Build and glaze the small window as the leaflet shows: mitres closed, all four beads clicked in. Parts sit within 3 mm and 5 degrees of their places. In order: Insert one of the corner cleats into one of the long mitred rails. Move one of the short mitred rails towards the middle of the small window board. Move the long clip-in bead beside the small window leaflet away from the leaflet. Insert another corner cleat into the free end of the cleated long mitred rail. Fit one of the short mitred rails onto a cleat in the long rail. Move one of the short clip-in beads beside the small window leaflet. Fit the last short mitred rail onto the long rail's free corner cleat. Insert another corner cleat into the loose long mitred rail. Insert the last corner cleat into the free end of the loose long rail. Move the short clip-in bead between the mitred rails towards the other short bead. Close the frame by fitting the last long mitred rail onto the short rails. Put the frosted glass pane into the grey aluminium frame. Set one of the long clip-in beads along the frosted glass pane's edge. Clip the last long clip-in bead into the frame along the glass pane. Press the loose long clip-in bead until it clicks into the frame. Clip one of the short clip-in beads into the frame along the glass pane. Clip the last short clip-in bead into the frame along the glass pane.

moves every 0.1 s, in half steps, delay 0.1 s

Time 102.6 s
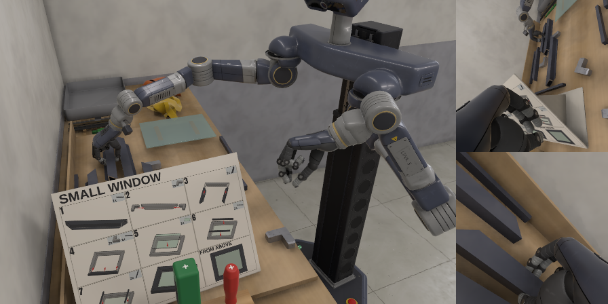C531 R392677533502599515406506468024t515524624i523563625m506563625r490540562l479539556e475613586 L537623425466590474581515444004t515463625i524443625m506443625r490459566l479461559e621639416

R501444502r500500497l500500498
R503458503
R501478502r500501497l500501498
hold
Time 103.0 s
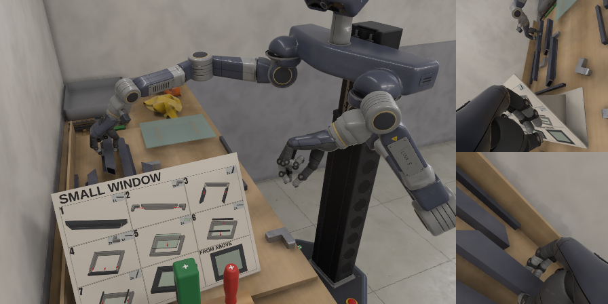C531 R392667533501599515406506468024t515524624i524563625m506563625r490540559l479539554e475609587 L537623425466590474581515444004t515463625i524443625m506443625r490459566l479461559e621639416

hold
Rm500487495r499501499l500501499
R517492496500504500500e501486502
R544484487500512500500
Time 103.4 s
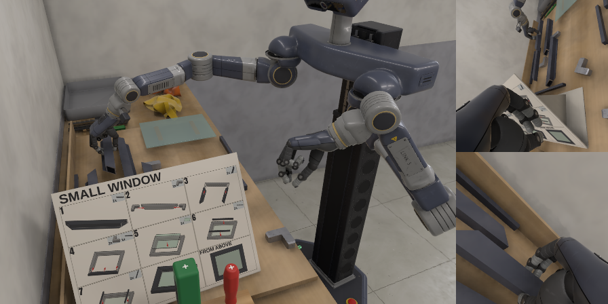C531 R392666533502599515406506468024t515524624i524563625m506564625r490541557l479541552e475608587 L536623425466590474581515444004t515463625i524443625m506443625r490459566l479461559e621639416

R570474475500518500500i497484495r500501499l500501499
R591466465499524498500
R601468462499528498500
R606472461500530500500e502462490
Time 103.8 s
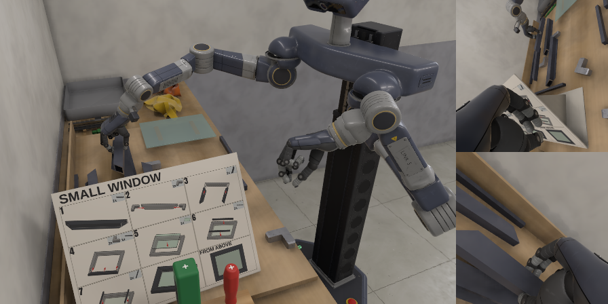C531 R409661527504599514402506483024t515524624i523564626m507564625r490542556l478542551e476599591 L537623425466590474581515444004t515463625i524443625m506443625r490459566l479461559e621639416

R607478460500530500500e500464479
R609486459499530498500e497474469
R610494457500530497500e495482457
R609500459500530497500e493492448
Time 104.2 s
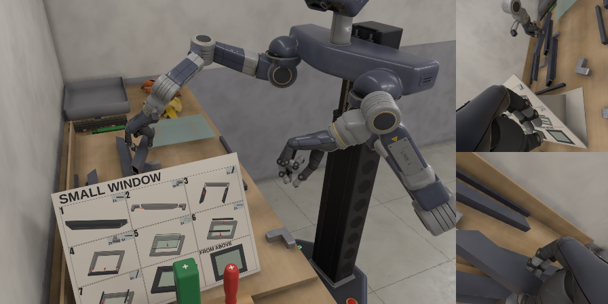C531 R433657518506599512400506506024t515524624i523564626m507564625r490542556l478542551e476593586 L537623425466590474581515444004t515463625i524443625m506443625r490459566l479461559e621639416

R609508459499530498500e492502441
R609516459500530500500e493506435
R607522460502530499500e494516427
R604528460500528497500e497522422
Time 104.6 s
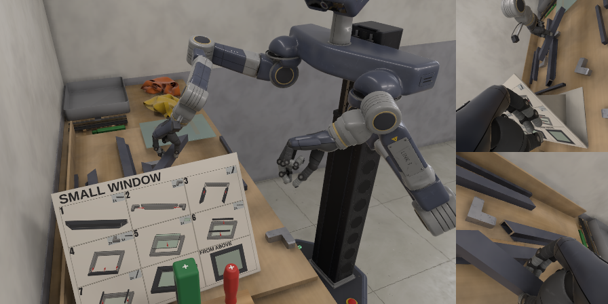C531 R453659511508599510403505526024t515524624i523564626m507564625r490542556l478542551e476593576 L537623425466590474581515444004t515463625i524443625m506443625r490459566l479461559e621639416

R591536465499524498500e504506426
R564550477500518500500e505508438
R537552488500510500500
R516550497
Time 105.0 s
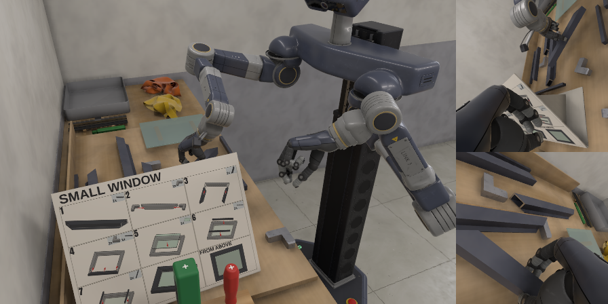C531 R473668503510599508410505543024t515524624i523564626m507564625r490542556l478542551e476596561 L537623424466590474581515444004t515463625i524443625m506443625r490459566l479461559e621639416

R504534502
R500514503
hold
hold
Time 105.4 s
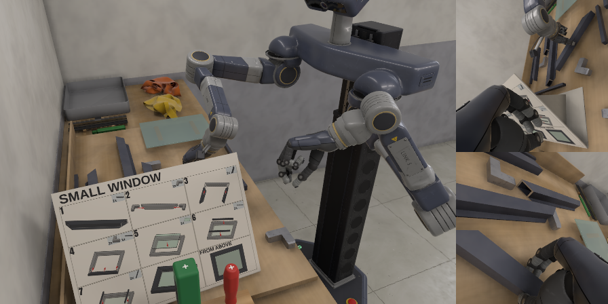C531 R474676503510599508410506544024t515524624i523564626m507564625r490542556l478542551e476601559 L537623424466590474581515444004t515463625i524443625m506443625r490459566l479461559e621639416

hold
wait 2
R500496503
hold
hold
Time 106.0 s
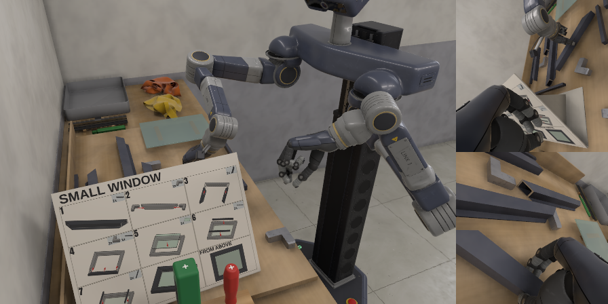C531 R474676502510599508410506544024t515524624i523564626m507564625r490542556l478542551e476601559 L537623424466590474581515444004t515463625i524443625m506443625r490459566l479461559e621639416

R501498504
hold
R501502504
R502510506501500502500
R501512507
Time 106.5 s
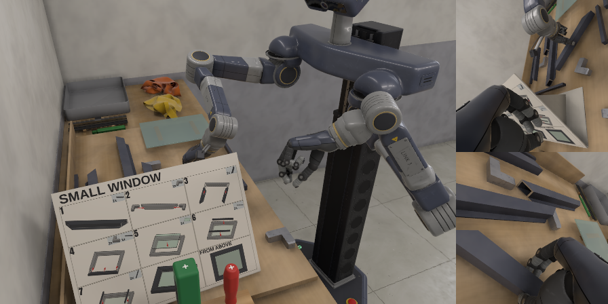C531 R474676503510599508410506544024t515524624i523564626m507564625r490542556l478542551e476601559 L537623424466590474581515444004t515463625i524443625m506443625r490459566l479461559e621639416

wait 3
R500502503t502522494i499488496m499490496
Rt501508499i500496499m500497499
Rt500499500i500501500m500501500
Rt500498500i499502500m500502500
